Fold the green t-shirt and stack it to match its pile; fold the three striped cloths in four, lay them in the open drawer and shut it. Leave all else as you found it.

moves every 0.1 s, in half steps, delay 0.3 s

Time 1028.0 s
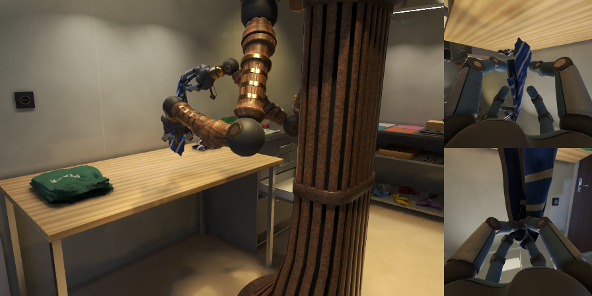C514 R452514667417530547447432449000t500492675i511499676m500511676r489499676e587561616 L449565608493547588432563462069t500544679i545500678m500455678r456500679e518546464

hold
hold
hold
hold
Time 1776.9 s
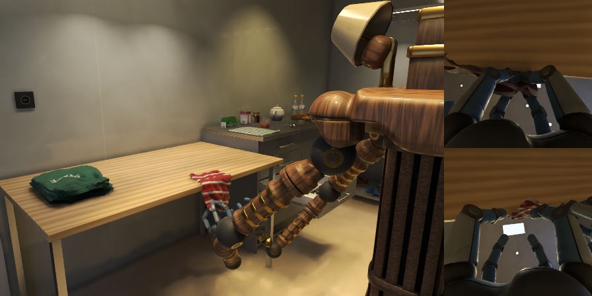C514 R524672636439428531496463407074t500453679i546500679m500547679r453500679e636645621 L489659614466425557407536493006t500515673i509504671m498489672r489499671e508638501

R522498476 L521498478 B515499500
R521498478 L522498479 B515499500
R521498481 L521496478 B514500500
R518498481 L519498479 B512500499
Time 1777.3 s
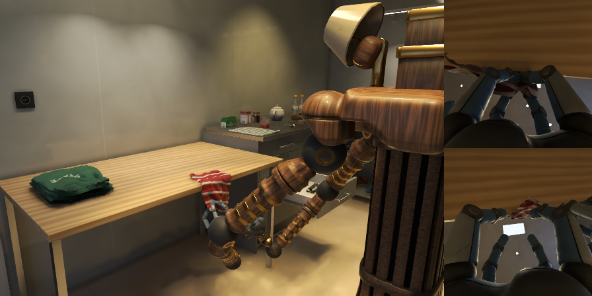C514 R524672636439428531496463407074t500453679i546500679m500547679r453500679e636645626 L489659614466425557407536493006t500515673i509504671m498489672r489499671e501637501

R516498482 L517498483 B511500500
R514498483 L515498486 B510500500
R513498489 L511498488 B508500500
R509498491 L509498491 B506500500
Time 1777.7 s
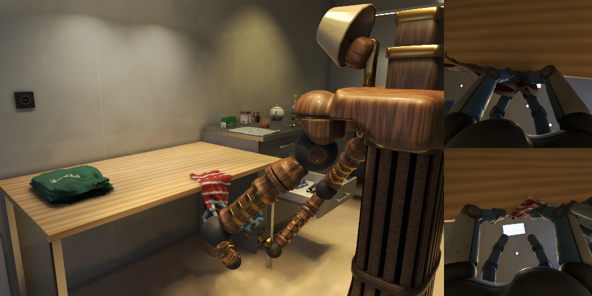C514 R524672636439428532496463407074t500453679i546500679m500547679r453500679e636646631 L489659614467425557407536493006t500515673i509504671m498489672r489499671e496638502

R506498492 L506498495 B504500500
L503498495
R503498500
hold
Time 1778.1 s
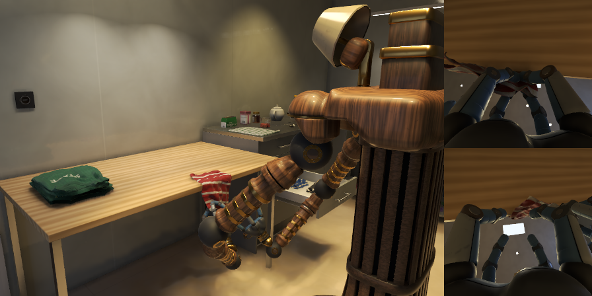C514 R524672636439428531496463407074t500453679i546500679m500547679r453500679e635646634 L489659614467425557407536493006t500515673i509504671m498489672r489499671e493638503

hold
hold
hold
R493508500t500498500i502500500m500502500r498500500e496516478 L501498498496504502500
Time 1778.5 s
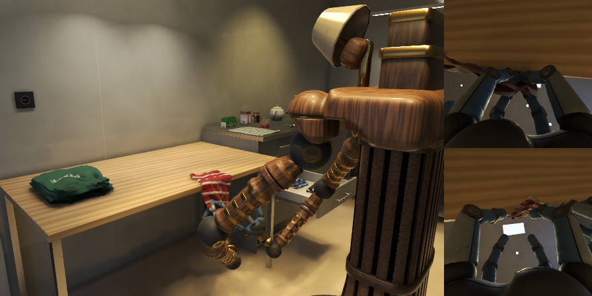C514 R524671636439427531496463407074t500453679i546500679m500547679r453500679e635646635 L489659614467425557407536494006t500515673i509504671m498489672r489499671e492638503

R483518500500502503500i503500500e491528457 L498496499491508506500e486492478
R478522499t500497500i503500500m500503500r497500500e484532450 L497496498490510507500
R478522499499502502500e480528452 L500498497491510506500e484490474
R480522501499502502500t500497500i503500500m500503500r497500500e470520459 L500498500491510506500e484492474
R479520502499502502500i502500500e461512465 L498498499490510507500e483488476
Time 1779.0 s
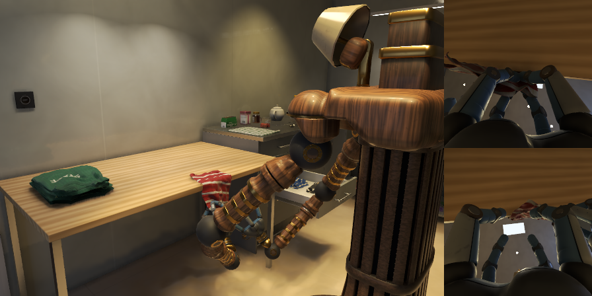C514 R522674636440427531496463407076t500452679i548500679m500548679r452500679e634649630 L489659614470426560406534495006t500515673i509504671m498489672r489499671e491637501

R475510504499502502500t500497500i503500500m500503500r497500500 L497496498488510506500e481484474
R472500502499502502500 L500498497489510505500
R469496502499502502500t500497500i503500500m500503500r497500500 L500498497491512506500e480482486
R468496504498502503500 L500496497490512507500
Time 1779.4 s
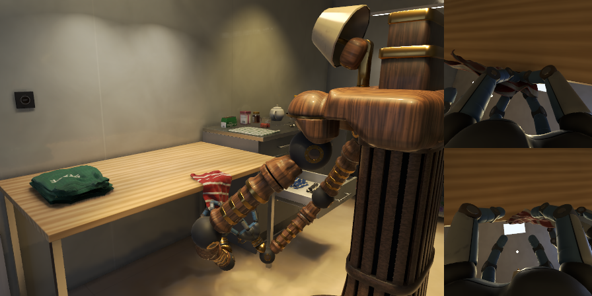C514 R517679636442425532496463407082t500449679i551500679m500551679r449500679e628654621 L488659614478430568404530500006t500515673i509504671m498489672r489499671e487635495

R468494504t500497500i503500500m500503500r497500500 L500498497490510507500e480478486
R469492502499502502500 L498498496491510506500e486484485
R477484498t500499500 L501498498492508504500e490488483
R486476492500502500500 L500496500492508504500e493492483
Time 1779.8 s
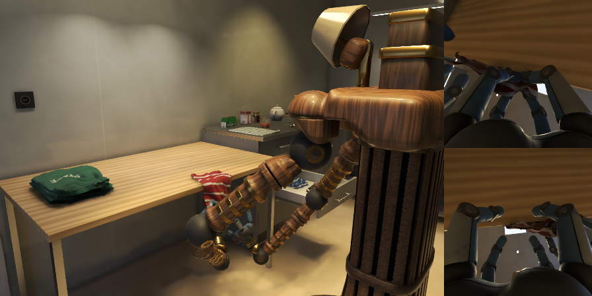C514 R510679637444424533495463407088t500446679i554500679m500554679r446500679e618654616 L488659614487435575404526506006t500515673i509504671m498489672r489499671e482630490

R490472490502500501500 L501496498495508504500
R491472491 L501498498495506504500e496496488
R495470494502500501500
R500468497
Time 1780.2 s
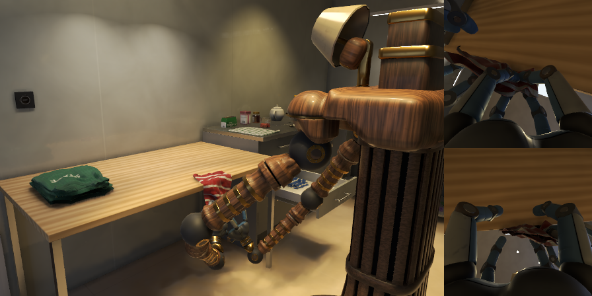C514 R504676637445424534495462407092t500444679i556500679m500555679r444500679e613652615 L488659614493439579403524510006t500515673i509504671m498489672r489499671e480627486

R500466500502500504500
R501470498
R502482497
R503492500
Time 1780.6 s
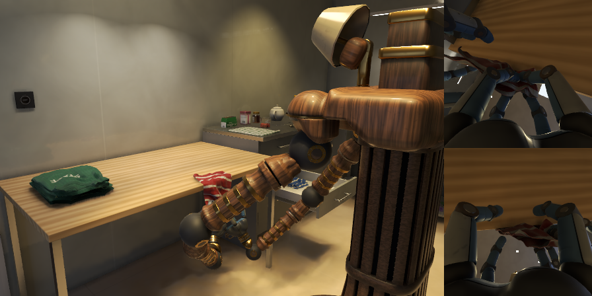C514 R502670635445423533495463407092t500444679i556500679m500556679r444500679e615651619 L488659613497441581403522512006t500515673i509504671m498489672r489499671e479627484

hold
hold
hold
hold
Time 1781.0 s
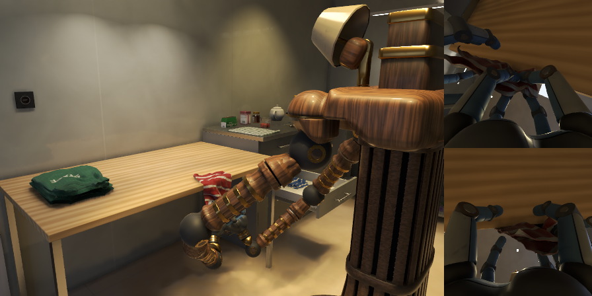C514 R502665635447422533495464407092t500444679i556500679m500556679r444500679e617650621 L488659613497441581403522512006t500515673i509504671m498489672r489499671e479627484

hold
R503498502 L503496502
hold
hold
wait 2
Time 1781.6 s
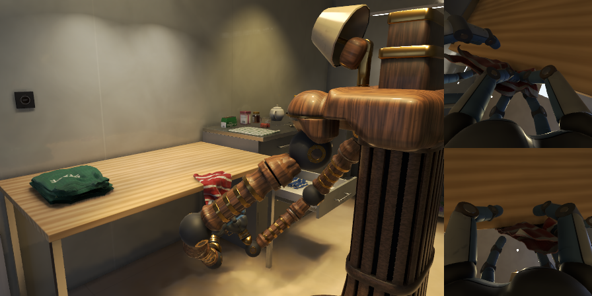C514 R502665636447422533495464407092t500444679i556500679m500556679r444500679e617650621 L488659614497441581403522512006t500515673i509504671m498489672r489498671e479627484

hold
hold
hold
hold
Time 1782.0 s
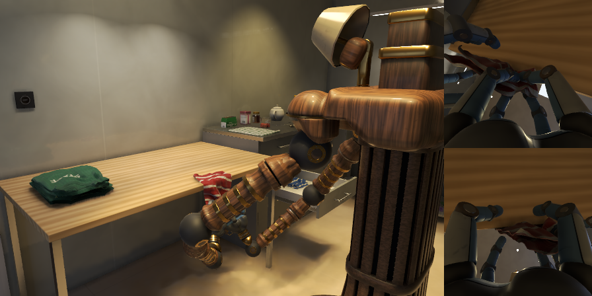C514 R502665636447422533495464407092t500444679i556500679m500556679r444500679e617650621 L488659614497441581403522512006t500515673i509504671m498489672r489499671e479626484

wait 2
R501502498502500501500t500502499i498500499m500498499r502500499
R501506496503500502500t500507499i491500498m500490498r510500498
R501506496504500505500t500502500i498500500m500497500r503500500
R501506496504500505500t500504500i496500500m500496500r504500500
R501506496505500503500t500504501i497500501m500498501r502500501
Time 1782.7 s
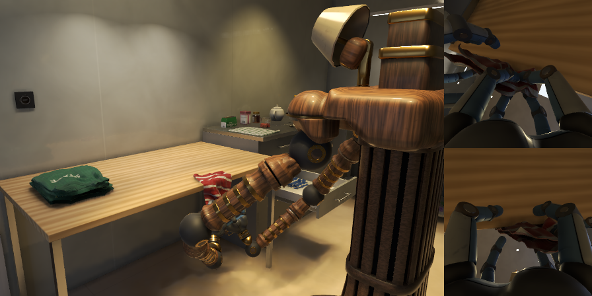C514 R502666635447422532496464407091t500444679i555500679m500555679r445500679e616650621 L488659614497441581403522512006t500515673i509504671m498489672r489498671e479626484

R501508496503500502500t500506499i492500499m500491498r509500498
R501506496502500504500t500501500i499500500m500499500r501500500
R499506494502500504500t500504500i496500500m500496500r504500500
R499506494504500505500i497500501m500498501r503500501
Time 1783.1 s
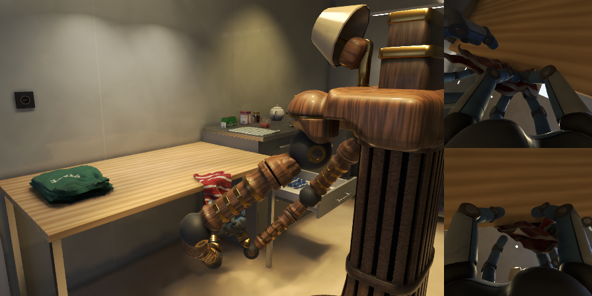C514 R502667634449419529497468405080t500450679i550500678m500550679r450500679e611650617 L488659614497441581403522512006t500515673i509504671m498489672r489499671e479626484

R501506496t500504501
R501506496502500504500t500505500i496500500m500496500r504500500
R502506497504500505500t500505500i495500500m500495500r505500500
R501504496t500506500i495500500r505500500
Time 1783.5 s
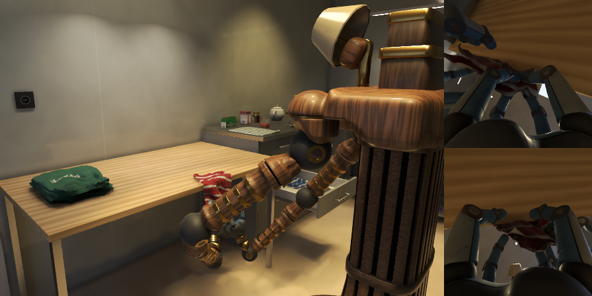C514 R502669634451417528498470405072t500454679i546500678m500546678r454500678e605650611 L488659614497441581403522512006t500515673i509504671m498489672r489499671e479626484

R501502496500502503500i495500500m500495500r505500500
R502500497500502503500t500505498i493500498m500494498r506500498
Rt500511495i484500494m500484494r515500494
R504496501500500500500t500502500i498500500m500499500r502500500
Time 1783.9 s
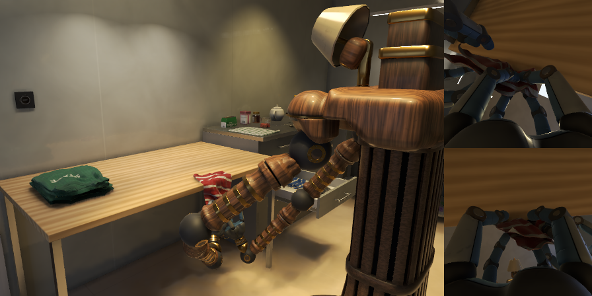C514 R501671633454415525499473404060t500461679i540500679m500540679r460500679e598650604 L488659614497441581403522512006t500515673i509504671m498489672r489499671e479626484

R504496501t500504499i494500498m500494498r506500498
Rt500496503i505500504m500505504r495500504
Rt500502499i496500499m500497499r503500499
Rt500509496i486500494m500487494r513500494
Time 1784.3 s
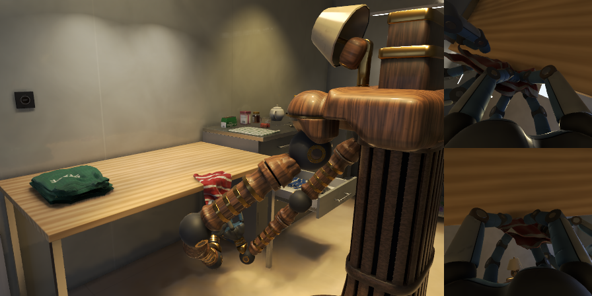C514 R501672632455414524499473404040t500469676i529500675m500529675r471500675e595649599 L488659614497441581403522512006t500515673i509504671m498489672r489499671e479626484

Rt500501500i498500500m500499500r501500500
Rt500505498i492500497m500492497r508500497
Rt500494504i508500505m500509505r491500505
Rt500504499i494500498m500494498r506500498
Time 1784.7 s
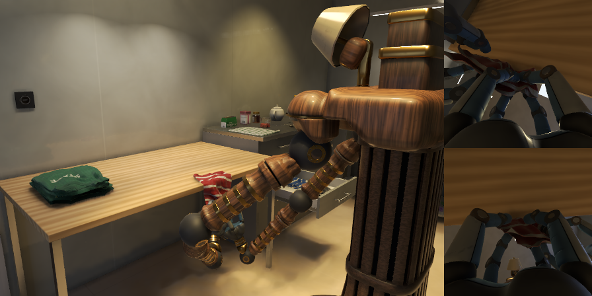C514 R501672632455414524499473404039t500470676i527500676m500528676r472500676e595649599 L488659614497441581403522512006t500515673i509504671m498489672r489499671e479626484

Rt500496503i505500504m500506504r494500504
Rt500499500i502500501m500502501r498500501
Rt500506498i492500497m500493497r507500497
Rt500501501i502500501m500501501r499500501
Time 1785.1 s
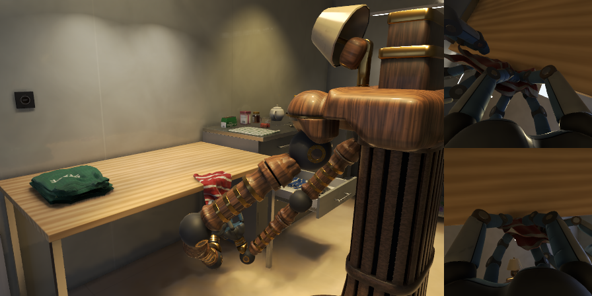C514 R501672632455414524499473404037t500471677i526500677m500527676r473500676e595649599 L488659614497441581403522512006t500515673i509504671m498489672r489499671e479626484

Rt500502500i496500499m500496499r504500499
Rt500507497i488500495m500488495r512500495
Rt500502501i502500502m500500502r499500502
Rt500502500i499500500m500499500r501500500
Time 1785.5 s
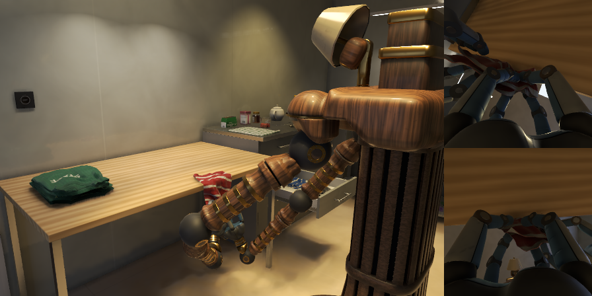C514 R501672632455414524499473404030t500475677i521500676m500524676r477500675e595649599 L488659614497441581403522512006t500515673i509504671m498489672r489499671e479626484

Rt500495503i509500505m500507505r492500505
Rt500498501
Rt500500501i502500502m500502502r498500502
Rt500502500i497500499m500497499r503500499
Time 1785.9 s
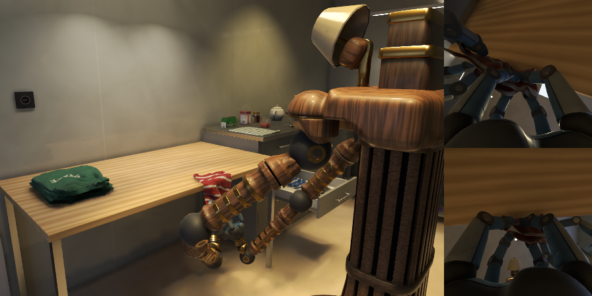C514 R501672632455414524499473404023t500477677i519500676m500520676r480500676e595649599 L488659614497441581403522512006t500515673i509504671m498489672r489499671e479626484

Rt500509496i486500493m500487493r514500493
Rt500501499i498500499m500498499r502500499
Rt500506497i492500496m500492496r508500496
Rt500497503i507500504m500506504r494500504
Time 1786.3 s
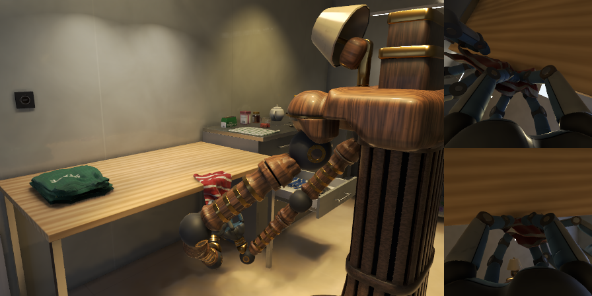C514 R501672632455414524499473404028t500476678i522500678m500523678r477500678e595649599 L488659614497441581403522512006t500515673i509504671m498489672r489499671e479626484

Rt500500501i499500500m500500501r501500500
Rt500505498i492500497m500493497r508500497
Rt500511494i484500492m500485492r515500492
Rt500499502i504500503m500503503r496500503
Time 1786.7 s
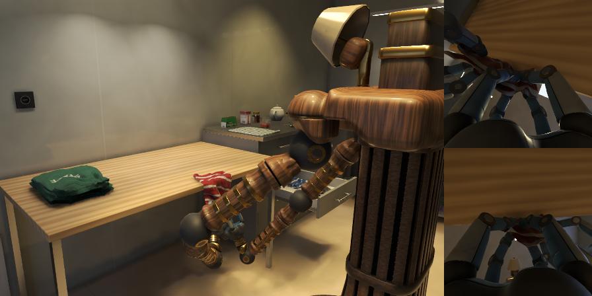C514 R501672632455414524499473404020t500479677i518500676m500519676r482500676e595649599 L488659614497441581403522512006t500515673i509504671m498489672r489499671e479626484

Rt500498501i501501501m501500501r498500501
Rt500506497i491502495m502490495r509499495
Rt500516490i477500485m501477485r523500486
Rt500520487i471500479m501471479r528500480
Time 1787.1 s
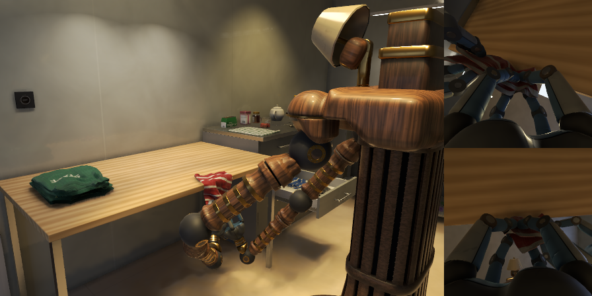C514 R501672632455414524499473404013t500483677i514499676m499515676r486500675e595649599 L488659614497441581403522512006t500515673i509504671m498489672r489499671e479626484

Rt500521486i469502476m502469476r531499477
Rt500522484i468503474m503468473r533499474
Rt500522484m503467473
Rt500522484i468503473r534498473
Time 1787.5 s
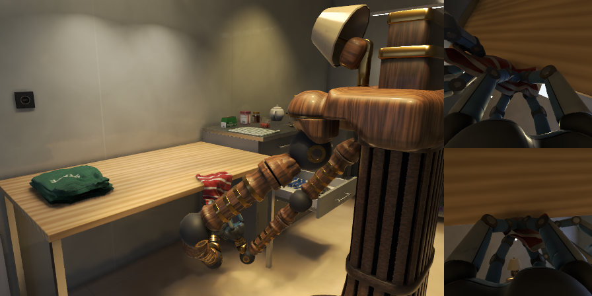C514 R501672632455414524499473404006t500486675i510497674m497512674r488501674e595649599 L488659614497441581403522512006t500515673i509504671m498489672r489499671e479626484

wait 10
R506494499
hold
hold
hold
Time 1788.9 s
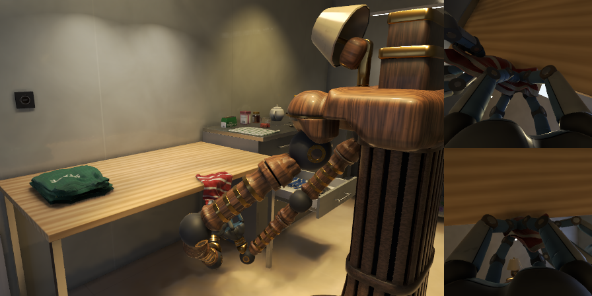C514 R501672632455414524499473404005t500487674i510497674m497511674r488502674e595649599 L488659614497441581403522512006t500515673i509504671m498489672r489499671e479626484

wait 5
R504494501498500496500 L505498496498500499500
R510492497495498494500 L507498493500498497500
R517490493496498492500 L509498494501496496500
R517492490497498490500 L509498494501496496500
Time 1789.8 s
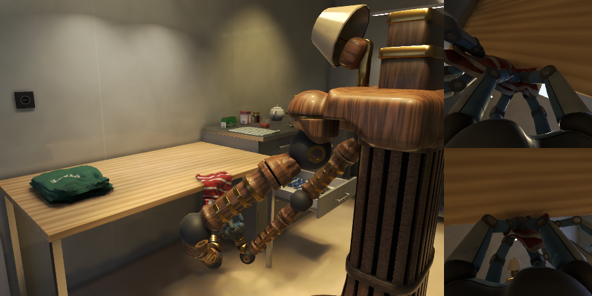C514 R502671632455414524499473404005t500487674i510497674m497511674r488502674e596649601 L488659614497441581403522512006t500515673i509504671m498489672r489499671e479626484

R514492490497496493500 L507496493500498497500
R516490492496496492500 L509496491500496497500
R520488489495496487500 L513496489499494494500
R524488487493496485500 L516496487500496493500
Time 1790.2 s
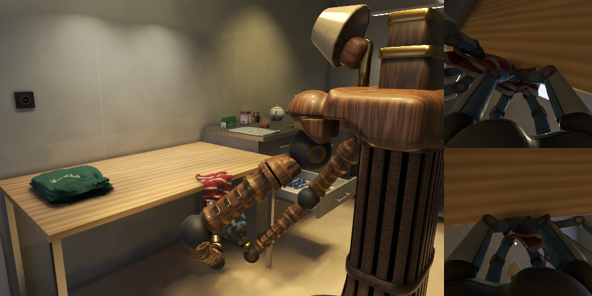C514 R503670631450418527498470405005t500487674i510497674m497511674r488502674e610651614 L490659613494441581404525510006t500515673i509504671m498489672r489499671e480628482

R525486486492494484500e571494545 L516496484501494491500
R527484482491494481500e574488548 L517496483500492490500
R532482483491494479500 L520494482500492490500
R533482482489492477500 L520494482500492490500
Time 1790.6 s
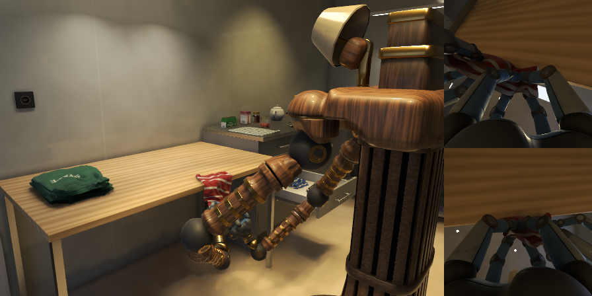C514 R507669629443424530497466406005t500487674i510497674m497511674r488502674e624652622 L491658611489442581404528507006t500515673i509504671m498489672r489499671e481629479

R530480482488492479500 L522490483496492488500
R526472484488494482500 L523484482493492485500
R525466486489494485500 L521480481490492483500t500480486
R526466484487494484500 L521476481488494482500
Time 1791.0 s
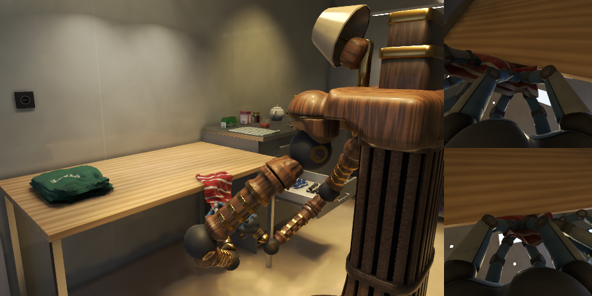C514 R513666625428438533495457410005t500487674i510497674m497511674r488502674e642649633 L495658606478444580407537501006t500515673i509504671m498489672r489499671e484632473

R526466484487494484500 L524476480487494481500
R525466486487492484500 L524476480487492481500
R523466485488492482500 L521478481488492482500
R523464485488494482500 L521478481488492482500
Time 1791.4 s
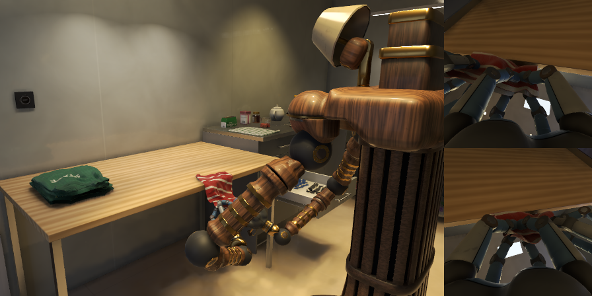C514 R518661622420451535493450414005t500487674i510497674m497511674r488502674e655643641 L499654603468452582412547493006t500515673i509504671m498489672r489498671e485633464

R521464488487494484500 L519474484488492482500
R516464494486494485500 L513472489487494484500
R512462496486496485500 L510470493486496485500
R511462495486496485500 L509468494484496484500
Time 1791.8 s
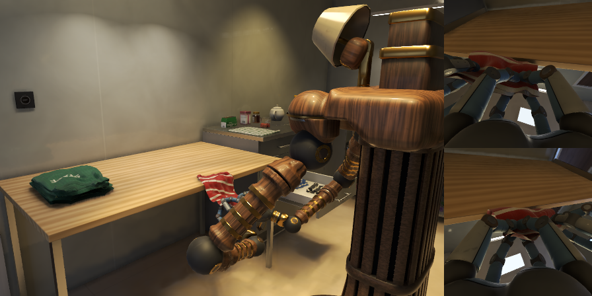C514 R523653618412469535488442419005t500487674i510497674m497511674r488502674e665635647 L504650598455468584422559481006t500515673i509504671m498489672r489498671e488633456

R511462495486494485500 L509468494484496484500
R511462498484494484500 L509468494486496485500
R511462495484496484500 L509468494486496485500
R511462495486496485500 L509470494486496482500
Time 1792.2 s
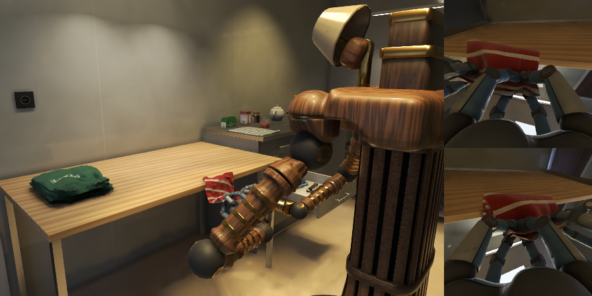C514 R526645617408484535483435426005t500487674i510497674m497511674r488502674e671629652 L506644597449484584431566471006t500515673i509504671m498489672r489498671e489632451

R510470497489496487500 L507476493489496487500
Le506506499
R501496498 L501496498
L500498500500500500500
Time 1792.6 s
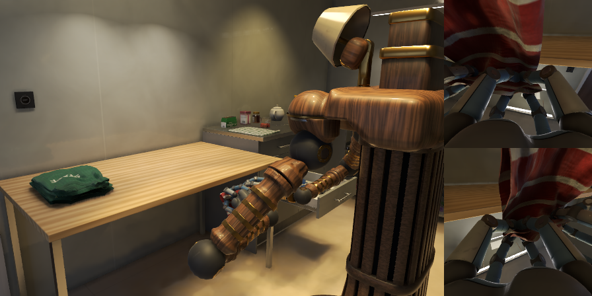C514 R528638616405500532478429433005t500487674i510497674m497511674r488502674e674621658 L508638596445500584441571461006t500515673i509504671m498489672r489498671e489632450

hold
hold
hold
L500500497
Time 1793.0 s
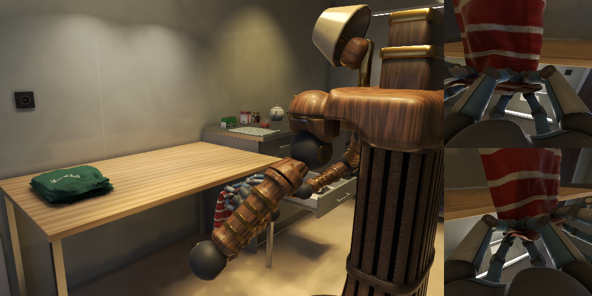C514 R529636616405503531476428435005t500487674i510497674m497511674r488502674e675618659 L508636595444503583443571459006t500515673i509504671m498489672r489498671e490633450

R498500499
R498502499 L501500496
hold
hold
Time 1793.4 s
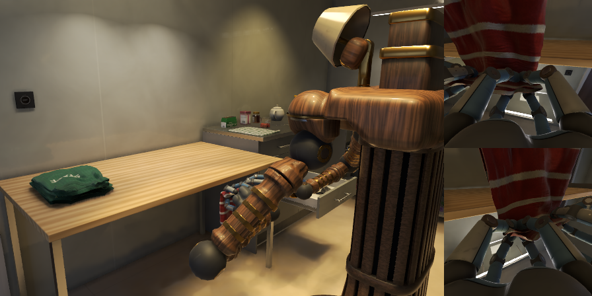C514 R529636616405503531476428435005t500487674i510497674m497511674r488502674e675619659 L508637595444503583443571459006t500515673i509504671m498489672r489498671e490633450

hold
hold
hold
hold
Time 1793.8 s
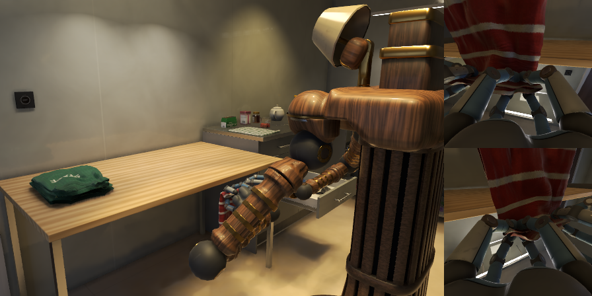C514 R528637616405503531476428434005t500487674i510497674m497511674r488502674e674619659 L508637595444503583443571459006t500515673i509504671m498489672r489498671e490633450

hold
hold
hold
hold
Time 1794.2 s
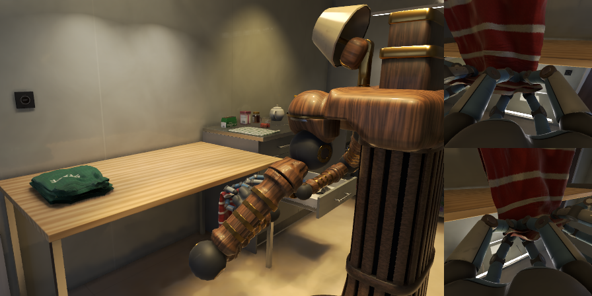C514 R528637616405503531476428435005t500487674i510497674m497511674r488502674e674619659 L508637595444503583443571459006t500515673i509504671m498489672r489498671e490633450

hold
hold
hold
hold
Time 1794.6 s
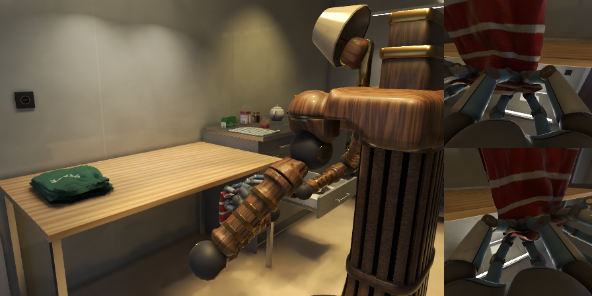C514 R528637616405503531476428435005t500487674i510497674m497511674r488502674e674619659 L508637595444503583443571459006t500515673i509504671m498489672r489498671e490633450

hold
hold
hold
hold
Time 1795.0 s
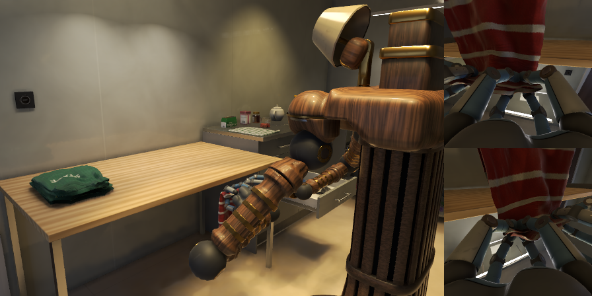C514 R528637616405503531476428435005t500487674i510497674m497511674r488502674e674619659 L508637595444503583443571459006t500515673i509504671m498489672r489498671e490633450

hold
hold
hold
hold
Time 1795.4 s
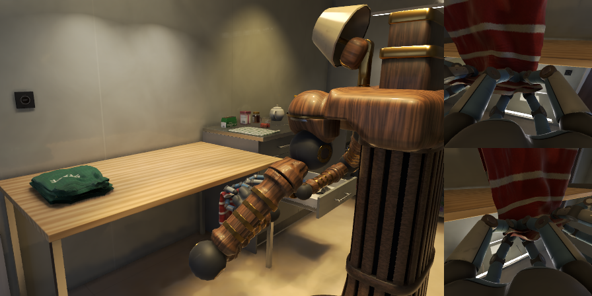C514 R528637616405503531476428435005t500487674i510497674m497511674r488502674e674619659 L508637595444503583443571459006t500515673i509504671m498489672r489498671e490633450

hold
R501496498
R501492498 L501494498
R503488500e504490498 L501486498e500488500
